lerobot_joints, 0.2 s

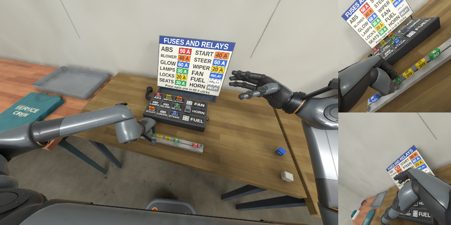R joints -6 39 19 120 -77 55 -139, 470 -195 339, 8 99 -10, 100 -8 -5, 96, tips 17 -13 122, 29 106 123, 6 107 125, -18 107 121. L joints 33 70 -51 130 -146 63 -119, 442 122 37, 5 -1 -100, -98 21 -5, 2, tips 16 -35 123, 24 -54 125, 6 -54 124, -13 -40 64. Torso joints 691. Base. Camera 127 6 582, 65 5 -76, 8 -100 0
{"right_j1.pos": -5.8, "right_j2.pos": 39.4, "right_j3.pos": 19.3, "right_j4.pos": 120.0, "right_j5.pos": -76.9, "right_j6.pos": 55.0, "right_j7.pos": -138.7, "right_grip.pos": 100, "right_thumb_x.pos": 16.8, "right_thumb_y.pos": -12.7, "right_thumb_z.pos": 121.9, "right_index_x.pos": 29.1, "right_index_y.pos": 106.0, "right_index_z.pos": 123.5, "right_middle_x.pos": 5.6, "right_middle_y.pos": 107.0, "right_middle_z.pos": 124.6, "right_ring_x.pos": -18.0, "right_ring_y.pos": 106.8, "right_ring_z.pos": 121.1, "left_j1.pos": 33.2, "left_j2.pos": 70.0, "left_j3.pos": -50.8, "left_j4.pos": 129.8, "left_j5.pos": -146.4, "left_j6.pos": 62.5, "left_j7.pos": -119.4, "left_grip.pos": 2, "left_thumb_x.pos": 16.0, "left_thumb_y.pos": -35.0, "left_thumb_z.pos": 123.2, "left_index_x.pos": 24.1, "left_index_y.pos": -53.6, "left_index_z.pos": 125.1, "left_middle_x.pos": 5.6, "left_middle_y.pos": -53.9, "left_middle_z.pos": 123.8, "left_ring_x.pos": -13.2, "left_ring_y.pos": -40.2, "left_ring_z.pos": 63.8, "t1.pos": 691.0, "forward.pos": 0.0, "left.pos": 0.0, "turn_left.pos": 0.0}

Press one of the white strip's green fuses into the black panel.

{"right_j1.pos": -5.8, "right_j2.pos": 39.4, "right_j3.pos": 19.3, "right_j4.pos": 120.0, "right_j5.pos": -76.9, "right_j6.pos": 55.0, "right_j7.pos": -138.7, "right_grip.pos": 100, "right_thumb_x.pos": 16.8, "right_thumb_y.pos": -12.7, "right_thumb_z.pos": 121.9, "right_index_x.pos": 29.1, "right_index_y.pos": 105.9, "right_index_z.pos": 123.5, "right_middle_x.pos": 5.6, "right_middle_y.pos": 107.0, "right_middle_z.pos": 124.6, "right_ring_x.pos": -18.0, "right_ring_y.pos": 106.8, "right_ring_z.pos": 121.1, "left_j1.pos": 34.7, "left_j2.pos": 71.4, "left_j3.pos": -49.3, "left_j4.pos": 131.2, "left_j5.pos": -143.3, "left_j6.pos": 63.8, "left_j7.pos": -119.8, "left_grip.pos": 0, "left_thumb_x.pos": 22.6, "left_thumb_y.pos": -74.9, "left_thumb_z.pos": 101.2, "left_index_x.pos": 22.1, "left_index_y.pos": -30.0, "left_index_z.pos": 113.1, "left_middle_x.pos": 5.6, "left_middle_y.pos": -36.9, "left_middle_z.pos": 112.9, "left_ring_x.pos": -13.2, "left_ring_y.pos": -40.2, "left_ring_z.pos": 60.8, "t1.pos": 691.2, "forward.pos": 0.0, "left.pos": 0.0, "turn_left.pos": 0.0}
